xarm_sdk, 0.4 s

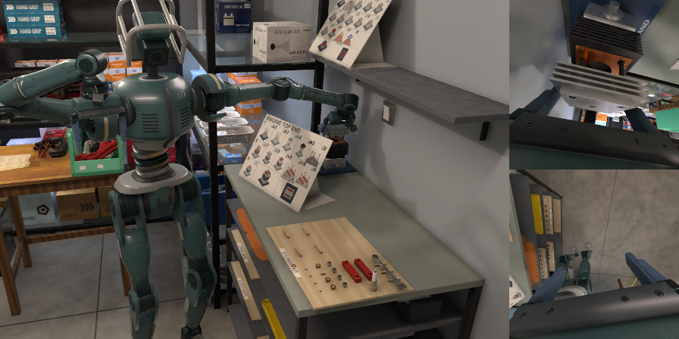R 360 -297 418, 0 0 -100, 0 -100 0, 110. L 128 811 192, -63 22 -75, -33 -94 -1, 108. Base. Camera 1554 -631 842, -75 53 -40, 57 82 1
right.set_servo_cartesian([359.8, -297.3, 417.9, 180.0, 0.1, 0.0])
right.set_gripper_position(850)
left.set_servo_cartesian([127.9, 811.4, 192.0, -179.6, 41.6, -19.0])
left.set_gripper_position(833)
base.move(0.0, 0.0, 0.0)

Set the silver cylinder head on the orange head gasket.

right.set_servo_cartesian([359.5, -298.3, 417.6, 180.0, 0.1, 0.0])
left.set_servo_cartesian([128.9, 810.5, 184.7, -179.5, 41.8, -19.0])
left.set_gripper_position(757)
base.move(0.0, -0.1, 0.0)
